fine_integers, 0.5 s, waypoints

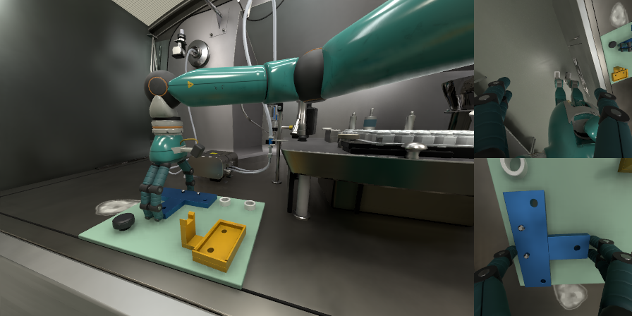R 516 -203 924, 0 0 -100, -47 88 0, 109, tips 0 -64 146, 12 62 147, -12 62 146. L 397 189 1248, 0 0 -100, 0 -100 0, 126, tips 0 75 145, 12 -74 147, -12 -74 147. Base. Head -45 12. Camera 174 -66 1091, 69 -69 -21, -71 -71 0
51627,-20337,92437,7578,-30464,50,10898,0,-6443,14569,1152,6159,14651,-1151,6171,14632,39742,18924,124836,-31416,15,-46,12610,0,7515,14544,1151,-7405,14655,-1152,-7405,14655,0,0,0,-7851,2077

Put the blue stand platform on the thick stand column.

51569,-20416,95321,7575,-30461,60,9080,0,-2822,14599,1152,3318,14708,-1151,3197,14685,39737,18920,124848,-31415,15,-48,12610,0,7515,14544,1151,-7405,14655,-1151,-7405,14655,-8,8,-2,-7846,2076
